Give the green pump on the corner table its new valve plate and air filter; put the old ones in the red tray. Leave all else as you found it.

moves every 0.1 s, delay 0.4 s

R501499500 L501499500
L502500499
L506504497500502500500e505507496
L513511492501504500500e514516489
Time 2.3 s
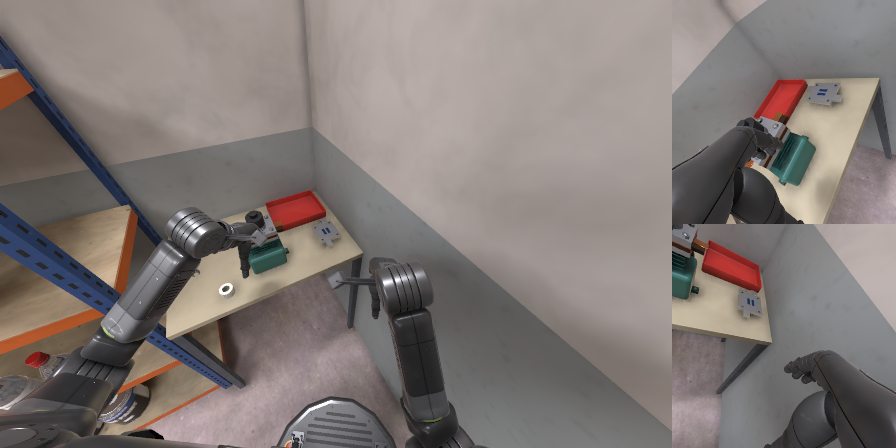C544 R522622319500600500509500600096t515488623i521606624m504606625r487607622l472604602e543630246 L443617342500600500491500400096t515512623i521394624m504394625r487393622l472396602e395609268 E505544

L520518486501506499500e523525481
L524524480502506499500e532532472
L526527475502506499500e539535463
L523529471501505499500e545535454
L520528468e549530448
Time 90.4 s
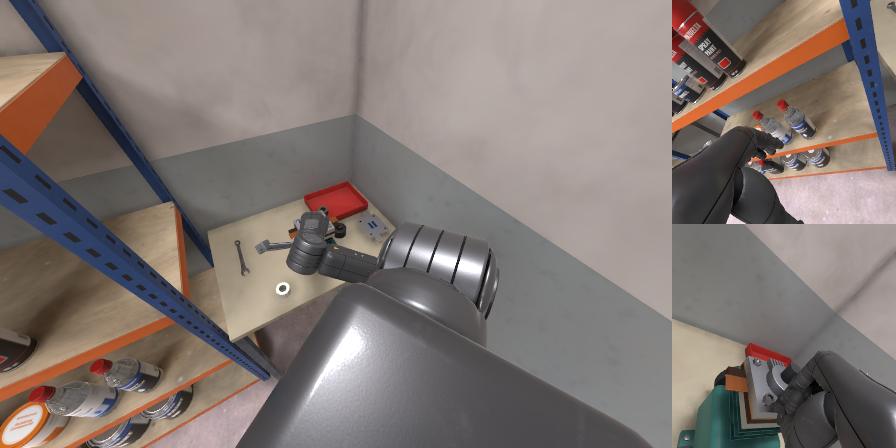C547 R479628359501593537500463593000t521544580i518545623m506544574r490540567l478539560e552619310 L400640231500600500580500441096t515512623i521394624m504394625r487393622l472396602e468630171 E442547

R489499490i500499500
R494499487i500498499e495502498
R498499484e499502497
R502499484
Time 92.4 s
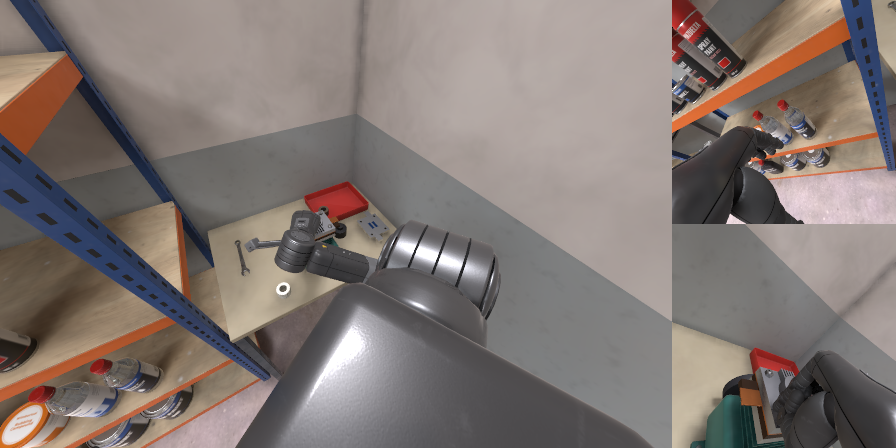C547 R473628358500593538500462593000t521544580i518546624m506544574r490540567l478539560e547621311 L400640230500600500580500441096t515512623i521394624m504394625r487393622l472396602e469630170 E442547

R518500508i500501500
R511499514e515491506
R504499512e507494507
Ri500501500
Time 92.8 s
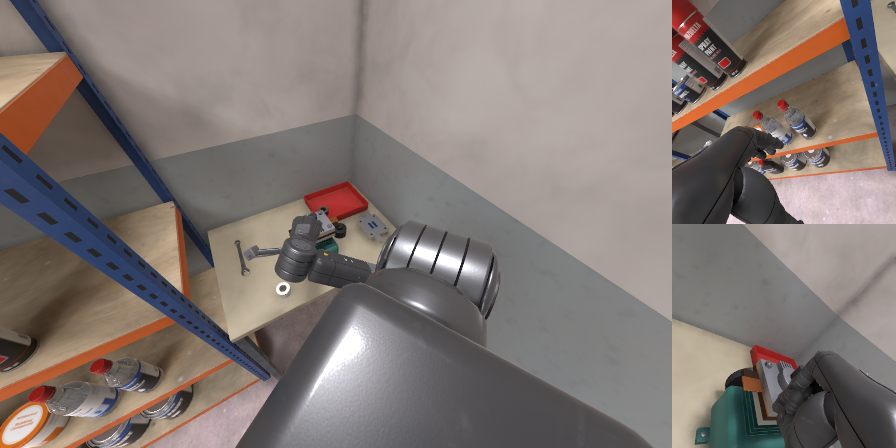C547 R477628354500593538500462593000t521544580i518546624m506544574r490540567l478539560e550621309 L400640231500600500580500441096t515512623i521394624m504394625r487393622l472396602e469630171 E442547

hold
hold
hold
R499500500
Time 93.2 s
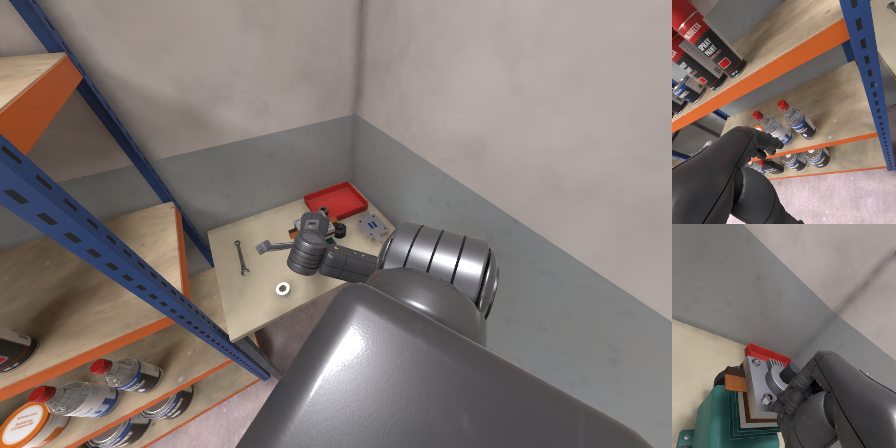C547 R480628358500593537500463593000t521544580i518545624m506544574r490540567l478539560e554618310 L400640230500600500580500441096t515512623i521394624m504394625r487393622l472396602e469630170 E442547

hold
R499500500
R497500502
R494499505
R490499507
R487499508i500501500
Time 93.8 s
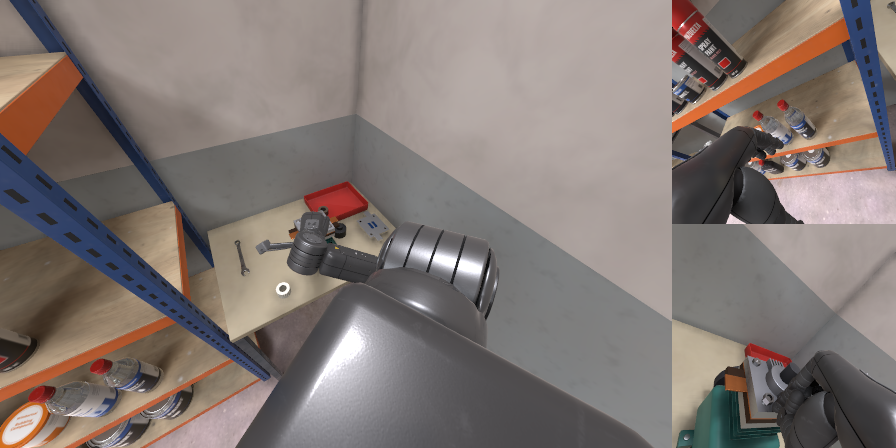C547 R480628358500593538500462593000t521544580i518545624m506544574r490540567l478539560e554618310 L400640230500600500580500441096t515512623i521394624m504394625r487393622l472396602e469630170 E442547

R484500504
R483500498i499501500
R486500491i499501500
R492499488
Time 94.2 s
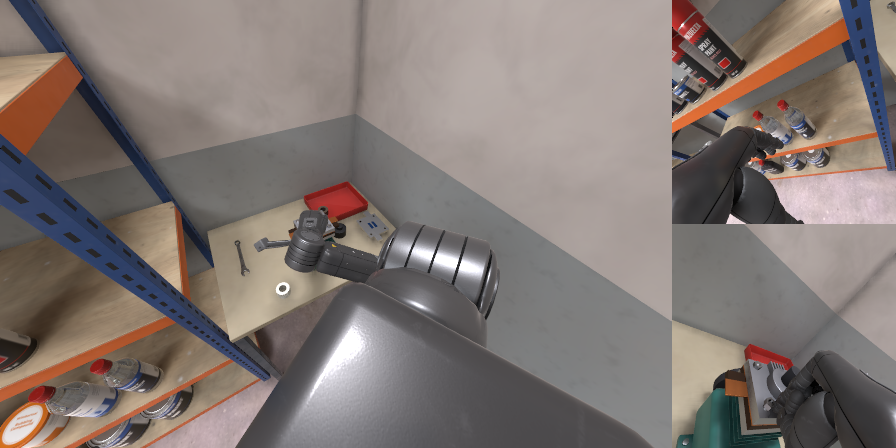C547 R477628361501593538501462593000t521544580i518547624m506544574r490540567l478539560e551619312 L400640231500600500580500441096t515512623i521394624m504394625r487393622l472396602e468630171 E442547

R497499485
R500499484i500501500
R506500486e507500496
R515500494e518495498
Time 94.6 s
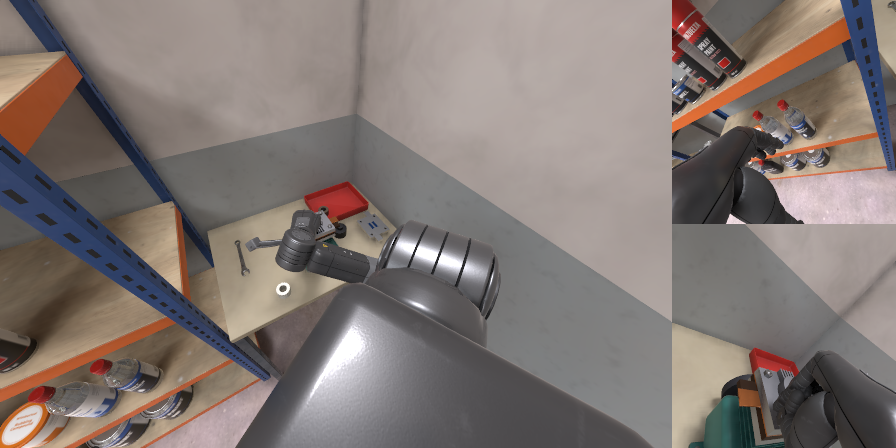C547 R473628358500593538500462593000t521544580i517546624m506544574r490540567l478539560e547621311 L400640230500600500580500441096t515512623i521394624m504394625r487393622l472396602e469630170 E442547

R519500504i500501500e523491501
R515499512e519491503
R505499515
R496499514i500501500
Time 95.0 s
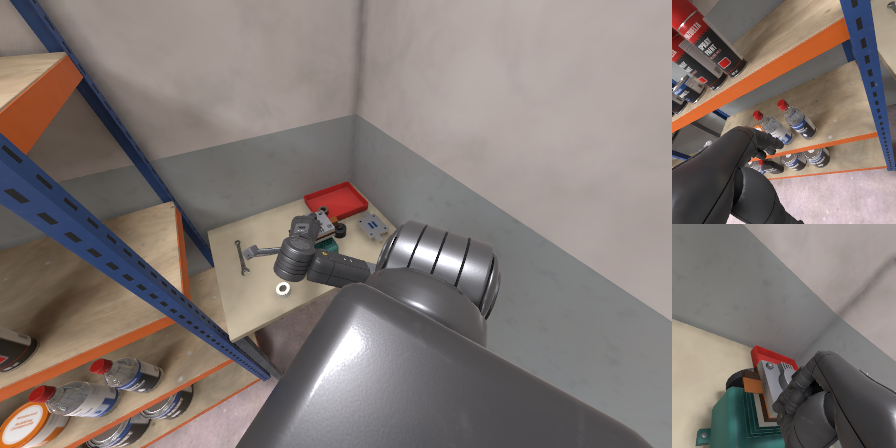C547 R477628354500593538500462593000t521544580i518546624m506544574r490540567l478539560e549621310 L400640230500600500580500441096t515512623i521394624m504394625r487393622l472396602e469630171 E442547

R490499511
R487499508
R485500503
R484500497i500501500
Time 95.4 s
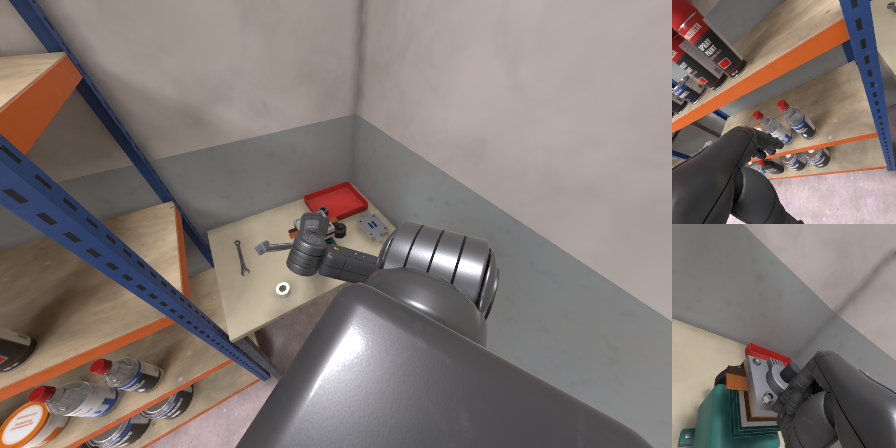C547 R479628359500593537500463593000t521544580i518545624m506544574r490540567l478539560e553618311 L400640230500600500580500441096t515512623i521394624m504394625r487393622l472396602e469630171 E442547

R487500491
R491500487i499501500
R496499485i499501500
R499499484i499501500
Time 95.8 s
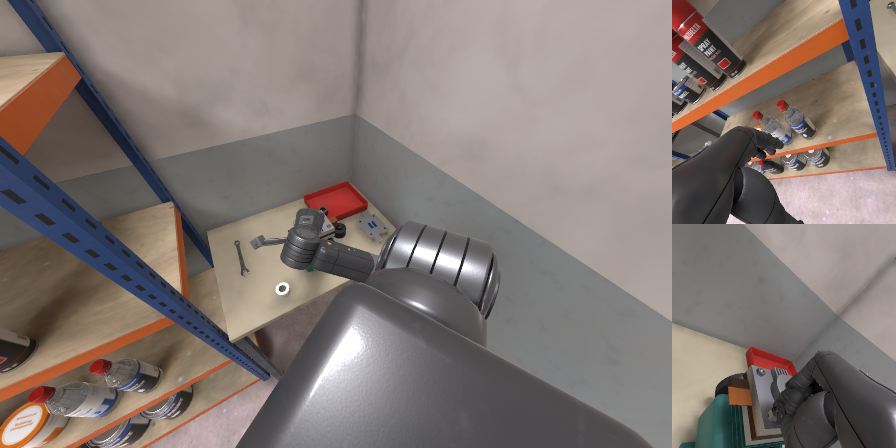C547 R475628361500593538500462593000t521544580i518548624m506544574r490540567l478539560e548620312 L400640230500600500580500441096t515512623i521394624m504394625r487393622l472396602e469630170 E442547

R506500487i500501500
R515500493e519494497
R519499503i500501500e524490501
R516499512e520490505
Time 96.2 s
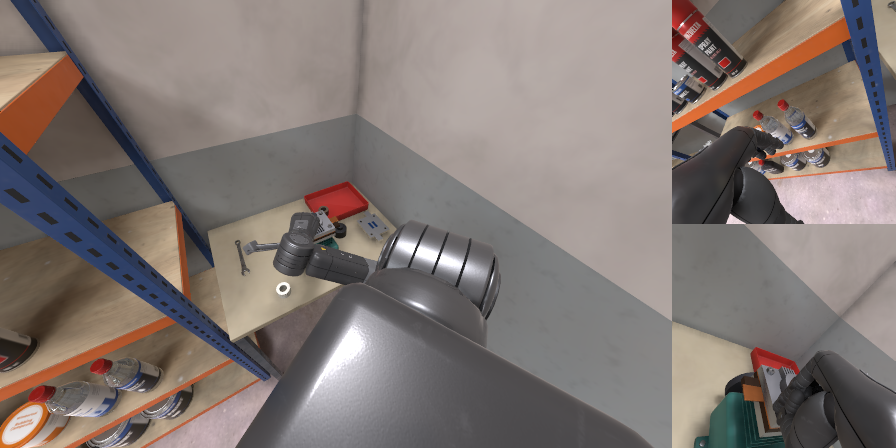C547 R473628355500593538500462593000t521544580i518546624m506544574r490540567l478539560e546621311 L400640231500600500580500441096t515512623i521394624m504394625r487393622l472396602e469630171 E442547

R506500516
R497500514i500501500
R489499510
R487499507
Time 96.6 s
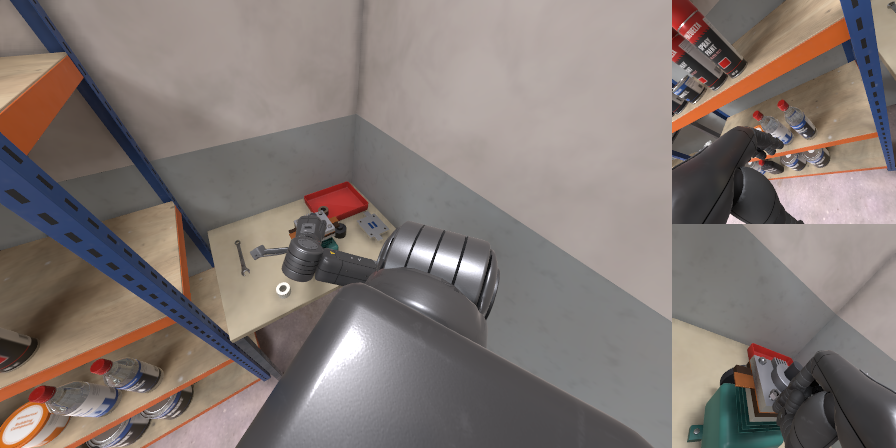C547 R479628356500593538500462593000t521544580i518545624m506544574r490540567l478539560e553619310 L400640231500600500580500441096t515512623i521394624m504394625r487393622l472396602e469630171 E442547

R485499503
R484500498i500501500
R486500492
R491500487
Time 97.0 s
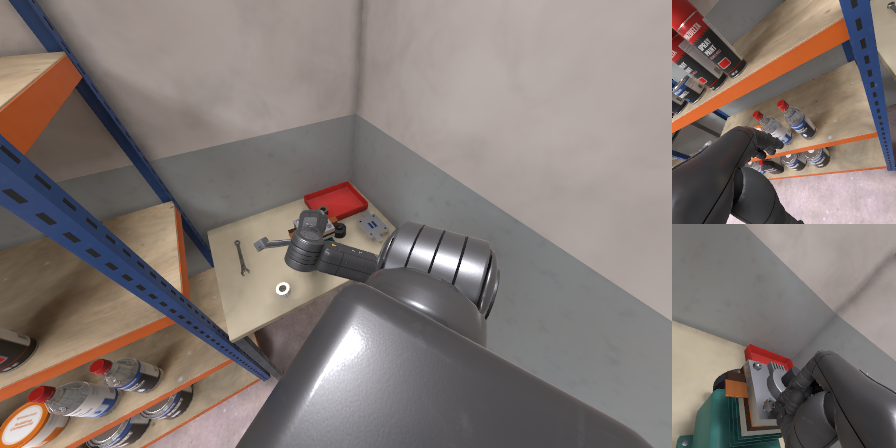C547 R477627361500593538501462593000t521544580i517548624m506544574r490540567l478539560e551619312 L400640230500600500580500441096t515512623i521394624m504394625r487393622l472396602e468630170 E442547

R496499485
R499500483i500501500
R506500486e504505484
R515500493i500501500e515502482
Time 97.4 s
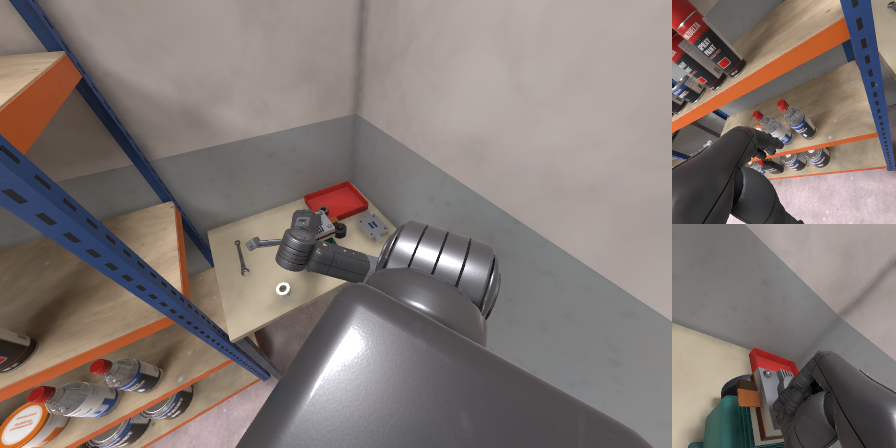C547 R473628359500593538500462593000t521544580i518546624m506544574r490540567l478539560e547620312 L400640230500600500580500441096t515512623i521394624m504394625r487393622l472396602e469630170 E442547

R519499503i500501500e520497488
R515499512e517494499
R508499514i499500500
R502500509
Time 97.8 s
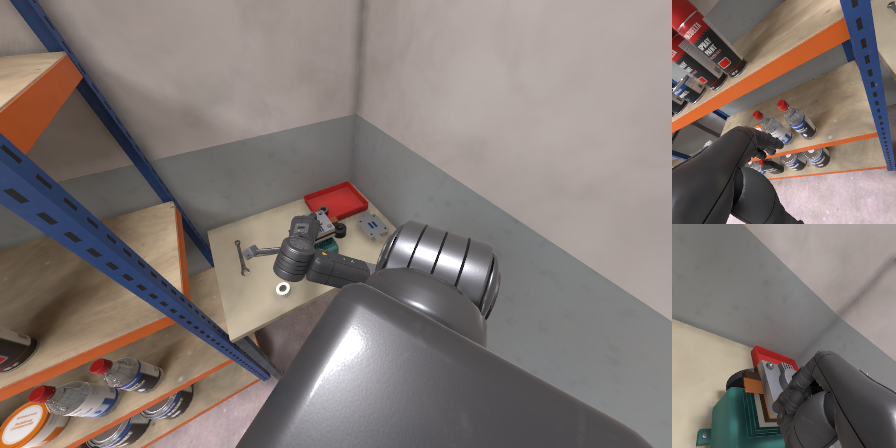C547 R476628354500593537500463593000t521544580i518546624m506544574r490540567l478539560e548622307 L400640230500600500580500441096t515512623i521394624m504394625r487393622l472396602e469630171 E442547

Ri500502501
Ri500502501
Ri500502501
R499498500
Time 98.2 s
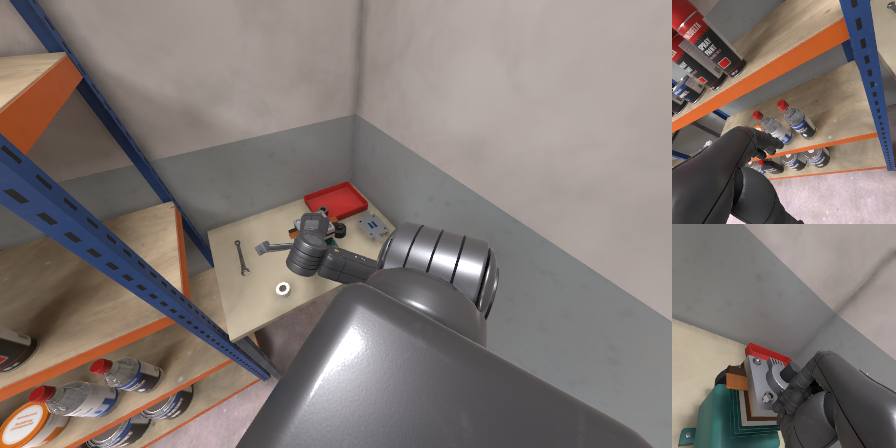C547 R480628358500593537500463593000t521544580i518545624m506544574r490540567l478539560e553620307 L400640230500600500580500441096t515512623i521394624m504394625r487393622l472396602e469630170 E442547

R498489502
R496480505500500499500
R489480518497499495500
R482488531493498490500
R478497539491498488500e462492536
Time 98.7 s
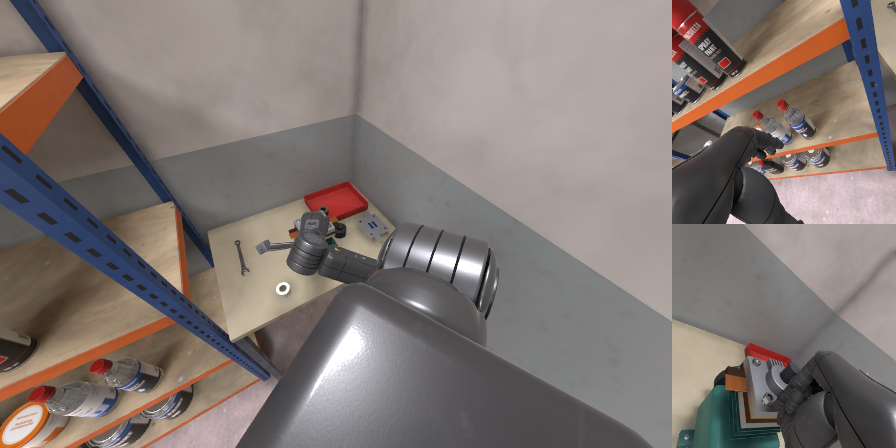C547 R480627358500593537500463593000t521544580i518548624m506544574r490540567l478539560e552620308 L400640231500600500580500441096t515512623i521394624m504394625r487393622l472396602e469630171 E442547

R479503536492498488500e468491531
R487511524495499492500e483494516
R494516510
R499512501
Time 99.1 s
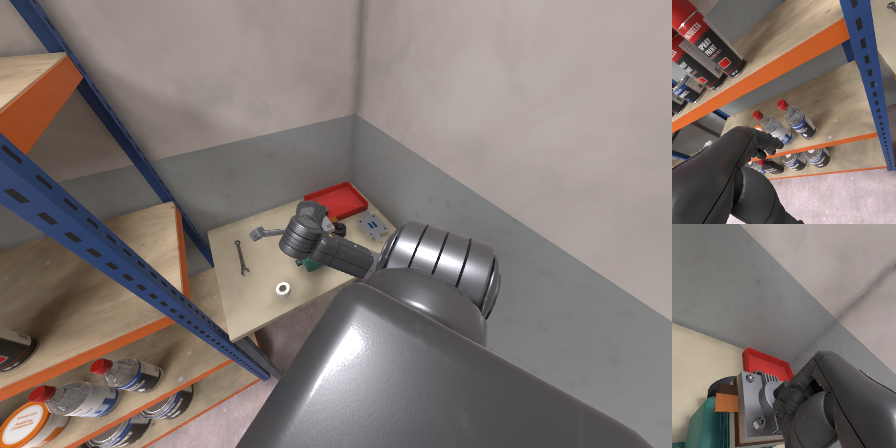C547 R476621366507594532496468595000t521545580i518548625m506544574r490540567l478539560e541619318 L400640231500600500580500441096t515512623i521394624m504394625r487393622l472396602e469630171 E442547

hold
R499500499
hold
hold
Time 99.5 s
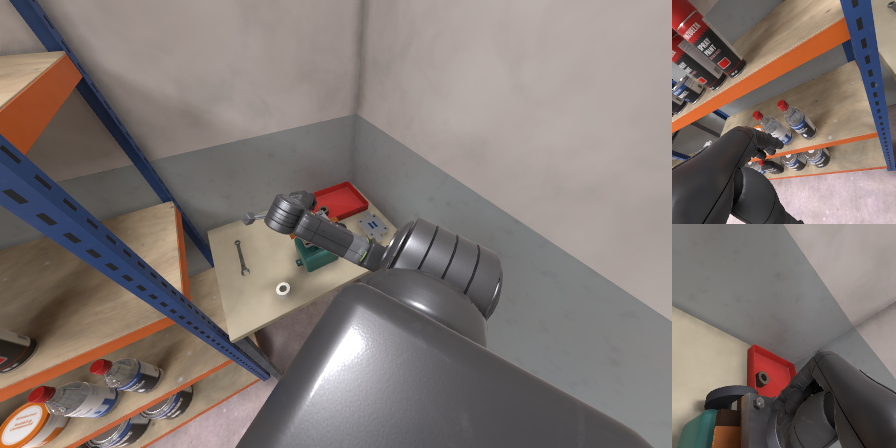C547 R472626374516595526492474596000t521545580i518548625m506544574r490540567l478539560e537618321 L400640230500600500580500441096t515512623i521394624m504394625r487393622l472396602e469630170 E442547

hold
hold
hold
hold
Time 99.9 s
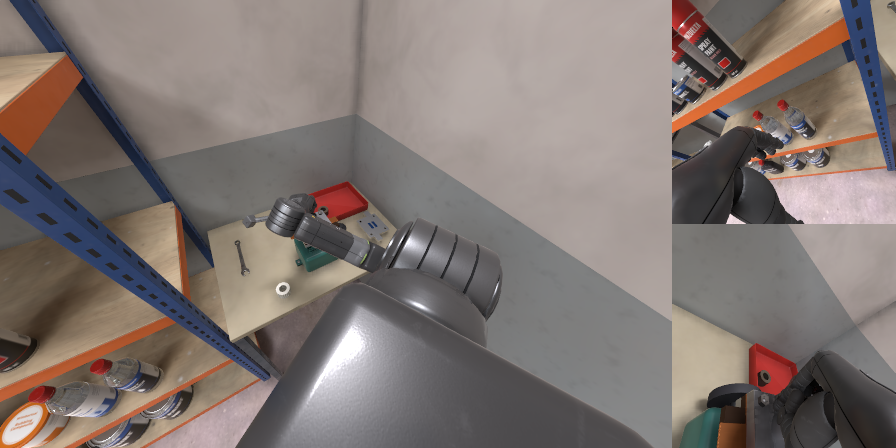C547 R472627374516595527492474596000t521545580i518548625m506544574r490540567l478539560e537618321 L400640230500600500580500441096t515512623i521394624m504394625r487393622l472396602e469630170 E442547

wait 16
R499501499
R498503499
R494503502
R490501505
R487499507
R487500505
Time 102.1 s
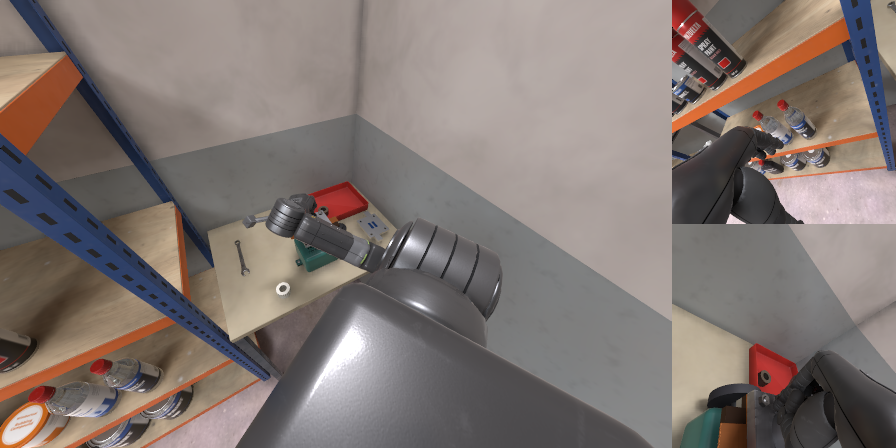C547 R472627374516595527492474596000t521545580i518548625m506544574r490540567l478539560e537618321 L400640230500600500580500441096t515512623i521394624m504394625r487393622l472396602e469630170 E442547

R486501500
R488500495
R491499490i500497499
R496499487
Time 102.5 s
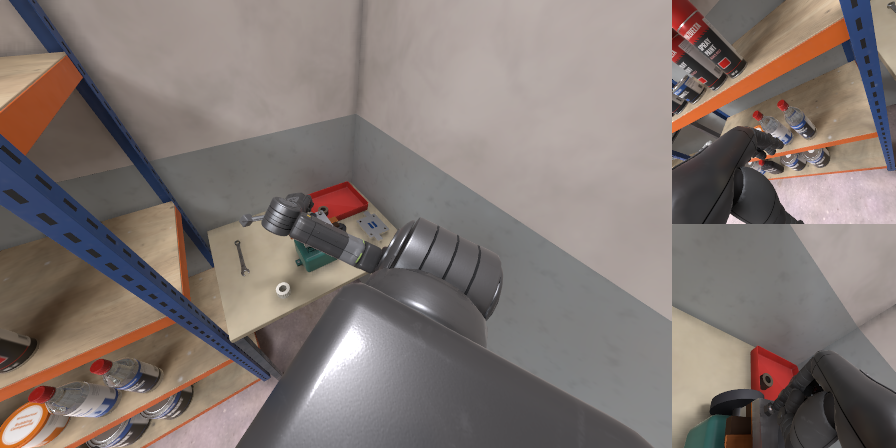C547 R468628376515595527492474596000t521545580i517549625m506544574r490540567l478539560e533618322 L400640230500600500580500441096t515512623i521394624m504394625r487393622l472396602e469630170 E442547

R499499484
R503500484
R513500489
R520499499
